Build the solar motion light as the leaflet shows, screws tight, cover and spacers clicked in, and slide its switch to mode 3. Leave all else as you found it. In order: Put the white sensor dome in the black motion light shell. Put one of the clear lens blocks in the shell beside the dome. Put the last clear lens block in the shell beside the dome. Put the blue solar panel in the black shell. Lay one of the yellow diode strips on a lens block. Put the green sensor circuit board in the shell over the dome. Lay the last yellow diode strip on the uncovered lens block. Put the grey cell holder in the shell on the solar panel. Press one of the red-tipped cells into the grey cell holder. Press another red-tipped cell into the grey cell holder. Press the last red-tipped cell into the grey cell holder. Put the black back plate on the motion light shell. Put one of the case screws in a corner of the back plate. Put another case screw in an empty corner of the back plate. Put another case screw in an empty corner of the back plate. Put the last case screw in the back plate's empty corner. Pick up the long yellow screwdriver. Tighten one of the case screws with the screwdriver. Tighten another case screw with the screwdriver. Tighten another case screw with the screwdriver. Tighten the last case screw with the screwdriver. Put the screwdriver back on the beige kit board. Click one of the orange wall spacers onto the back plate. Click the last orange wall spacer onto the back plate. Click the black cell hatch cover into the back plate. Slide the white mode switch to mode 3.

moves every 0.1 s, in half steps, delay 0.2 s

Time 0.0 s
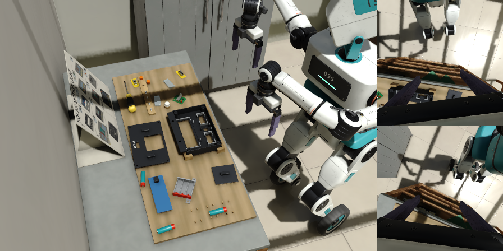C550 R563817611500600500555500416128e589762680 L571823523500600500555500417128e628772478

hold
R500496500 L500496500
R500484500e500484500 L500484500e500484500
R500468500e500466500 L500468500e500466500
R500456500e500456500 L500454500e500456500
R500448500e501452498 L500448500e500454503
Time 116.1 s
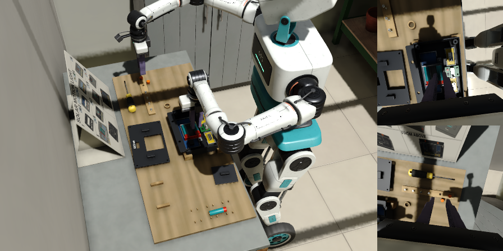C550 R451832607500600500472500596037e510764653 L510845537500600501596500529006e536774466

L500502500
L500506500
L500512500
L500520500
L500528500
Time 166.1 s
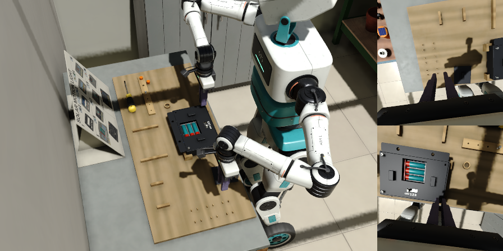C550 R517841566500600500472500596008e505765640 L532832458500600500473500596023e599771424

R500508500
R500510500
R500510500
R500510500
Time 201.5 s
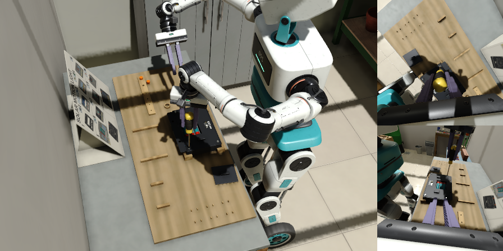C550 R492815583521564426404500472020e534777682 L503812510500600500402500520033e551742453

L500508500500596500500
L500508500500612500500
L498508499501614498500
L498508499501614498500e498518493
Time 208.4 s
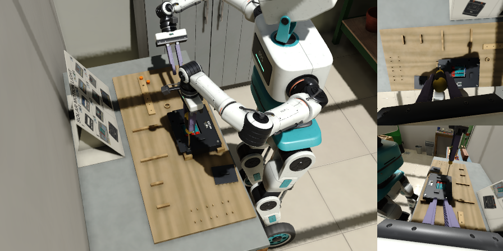C550 R492815583521564426404500472020e534777682 L503812510500600499474501597033e550746452

L500508500502612501500e498520493
L500508500502612501500e498520493
L500508500501614498500e498516496
L498508499501614498500
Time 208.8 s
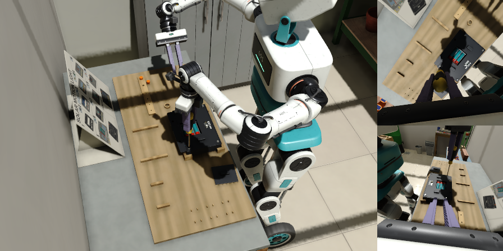C550 R492815583521564426404500472020e534777682 L503812510500600500556501583033e549749451

L500508500501614498500
L500508500501614498500
L500508500501614498500
L500508500501614498500e498514496
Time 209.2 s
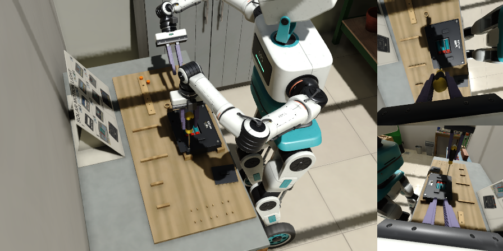C550 R492815583521564426404500472020e534777682 L503812510500600500599500512033e549752451

L500508500501614498500e500508497
L502508501501614498500
L502508501500612500500
L502508501501612498500
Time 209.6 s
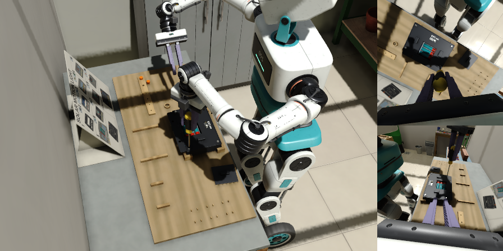C550 R492815583521564426404500472020e534777682 L502812510500600500574500433033e548755451

L500508500501614498500
L500508500501606498500
L502508501501566498500
L502508501500524500500
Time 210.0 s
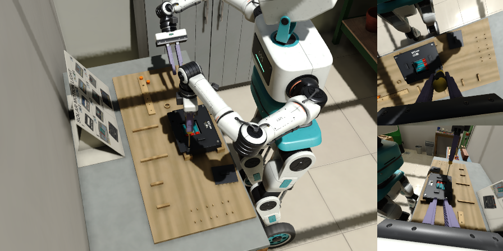C550 R492815583521564426404500472020e534777682 L502812510500600500499500400033e547758451

hold
L500508500501502498500
hold
hold
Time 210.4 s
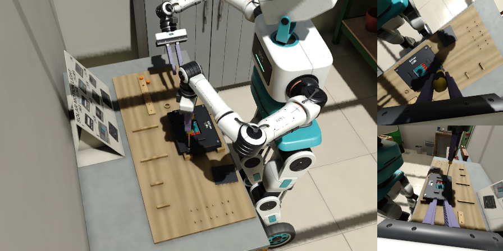C550 R492815583521564426404500472020e534777682 L503812510500600499480499402033e547759451

L500498500
L500492500500494500500
L500490500500454500500e503486500
L502496501500410500500e504486498
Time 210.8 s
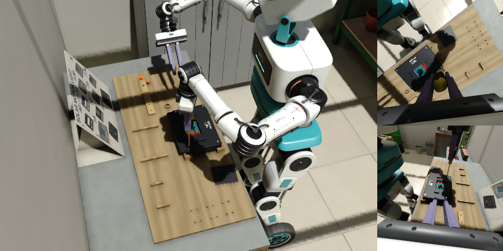C550 R492815583521564426404500472020e534777682 L502812510500600500480500402033e547759451

L500500500500392500500
L501502498501390498500
L500500500501388498500e507484498
L500498500500388500500
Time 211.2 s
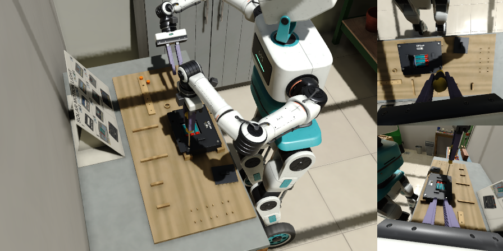C550 R492815583521564426404500472020e534777682 L502811510500600500545500411033e547756451

L500498500500390500500
L501500498500390500500
L500500500500388500500
L500498500500388500500
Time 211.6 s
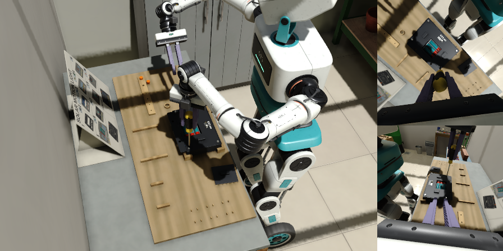C550 R492815583521564426404500472020e534777682 L503811510501600500597499475033e548753451

L500498500500388500500e506482499
L500500500500388500500
L500500500500388500500
L502500501500390500500
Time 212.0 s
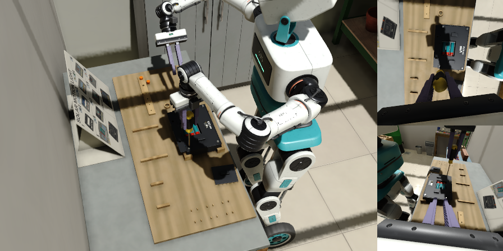C550 R492815583521564426404500472020e534777682 L503811510500600500582500557033e549751451

L502500501500390500500e506482502
L500500500500388500500
L500500500500388500500
L500498500500388500500
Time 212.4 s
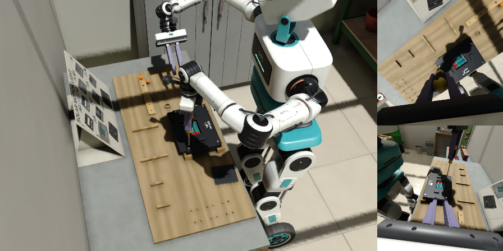C550 R492815583521564426404500472020e534777682 L503811510500600500511500599033e550747451

L500498500498388499500e505478507
L500500500498390499500
L499500502500390500500
L500500500500396500500
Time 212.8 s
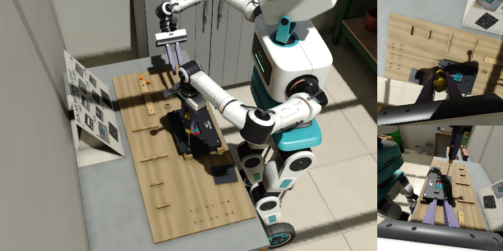C550 R492815583521564426404500472020e534777682 L503811510500600500432500573033e551744452

L500504500500436500500
L500506500500478500500
L500508500
L500510500
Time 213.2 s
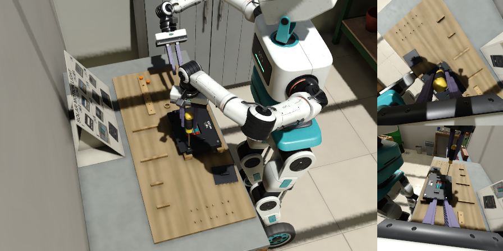C550 R492815583521564426404500472020e534777682 L503811510500600500402500521033e552741453

hold
hold
hold
L500508500500530500500
L500508500500558500500
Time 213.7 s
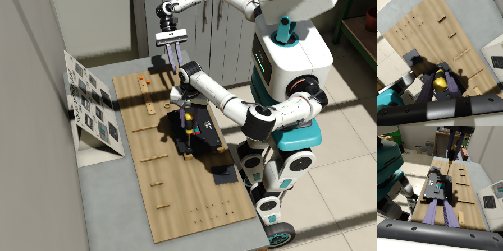C550 R492815583521564426404500472020e534777682 L503812510500600500402500521033e552741453

L500508500500568500500e499510494
L500508500502570501500e499510494
L500508500500570500500e499512494
L498508499501570498500e497516495
